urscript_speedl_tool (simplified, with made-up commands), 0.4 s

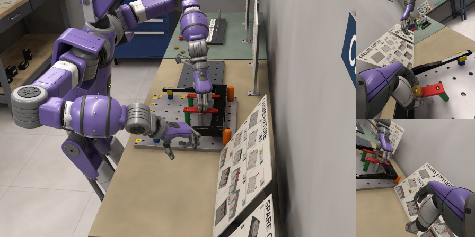R -28 760 969, 15 98 8, 88 -17 45, 62, tips 15 8 124, 23 85 125, 6 85 126, -10 41 66. L 44 819 1326, 0 100 0, -16 0 99, 35, tips 15 -22 124, 23 -71 125, 6 -72 126, -10 -40 66. Base. Camera 924, -3 55 83, 100 6 0

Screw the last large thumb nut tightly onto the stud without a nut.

right: speedl(in_tool([0.000, 0.000, 0.000, 0.00, 0.00, 0.00]), a=5)
right: rq_move(92)
right: set_thumb([0.000, 0.000, 0.000])
right: set_index([0.000, 0.000, 0.000])
right: set_middle([0.000, 0.000, 0.000])
right: set_ring([0.000, 0.000, 0.000])
left: speedl(in_tool([0.002, 0.001, 0.001, -0.01, 0.01, -1.38]), a=5)
left: rq_move(163)
left: set_thumb([0.000, 0.000, 0.000])
left: set_index([0.000, 0.000, 0.000])
left: set_middle([0.000, 0.000, 0.000])
left: set_ring([0.000, 0.000, 0.000])
set_base([0.000, 0.000, 0.000])
